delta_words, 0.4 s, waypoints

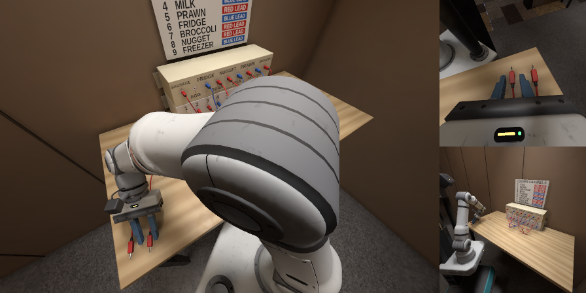R -198 473 57, 18 73 -66, -96 0 -27, 29. Base. Head 26 52. Camera 491, 0 78 62, 100 0 0

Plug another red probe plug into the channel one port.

R right 0 close 29 B500500500 E500500
